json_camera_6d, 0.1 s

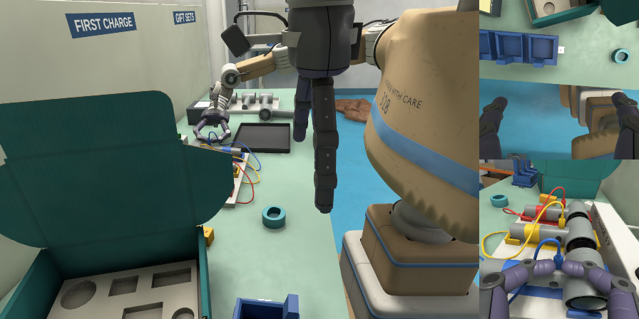R -94 -53 854, -12 78 -61, -99 -10 8, 6, tips 0 -12 131, 0 10 131. L 77 -2 309, 5 88 46, 4 -47 88, 126, tips 0 75 146, 0 -74 147. Base. Camera 419, -5 -88 -47
{"right": {"position": [-0.094, -0.053, 0.854], "rotation": [-0.001, -0.615, -0.788, -0.992, -0.097, 0.076], "gripper": 0.006, "thumb": [0.000, -0.012, 0.131], "index": [0.000, 0.010, 0.131]}, "left": {"position": [0.077, -0.002, 0.309], "rotation": [-0.998, 0.027, 0.060, 0.041, -0.467, 0.883], "gripper": 0.126, "thumb": [0.000, 0.075, 0.146], "index": [0.000, -0.074, 0.147]}, "base": [0.000, 0.000, 0.000]}

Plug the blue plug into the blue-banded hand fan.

{"right": {"position": [-0.092, -0.055, 0.856], "rotation": [0.017, -0.607, -0.794, -0.993, -0.106, 0.060], "gripper": 0.026, "thumb": [0.000, -0.023, 0.132], "index": [0.000, 0.022, 0.130]}, "left": {"position": [0.077, -0.002, 0.309], "rotation": [-0.998, 0.026, 0.060, 0.041, -0.467, 0.883], "gripper": 0.126, "thumb": [0.000, 0.075, 0.146], "index": [0.000, -0.074, 0.147]}, "base": [0.000, 0.000, 0.000]}
